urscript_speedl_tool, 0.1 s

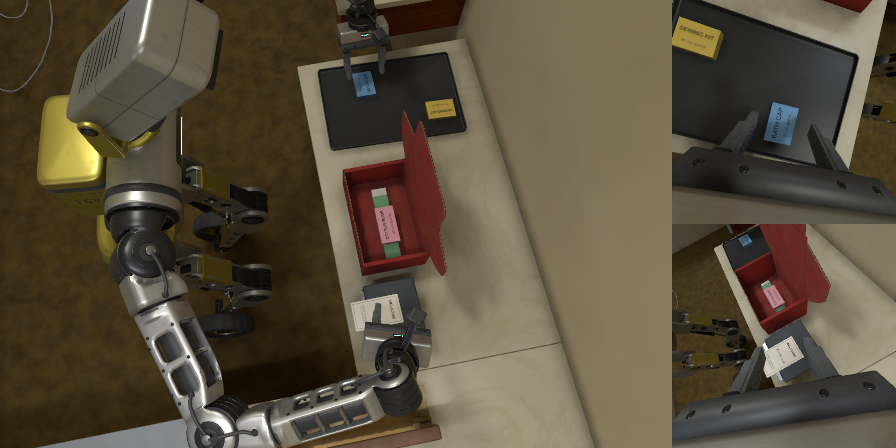R 100 997 159, 8 75 66, 99 0 -12, 54. L 60 1132 767, 9 92 -39, -98 0 -22, 70. Base. Camera 1204, -1 95 32, 100 1 0

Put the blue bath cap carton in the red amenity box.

speedl(in_tool([0.000, 0.000, 0.000, 0.00, 0.00, 0.00]), a=5) # right
rq_move(130) # right
speedl(in_tool([0.003, 0.001, 0.110, 0.00, 0.00, 0.00]), a=5) # left
rq_move(93) # left
set_base([0.000, 0.000, 0.00])
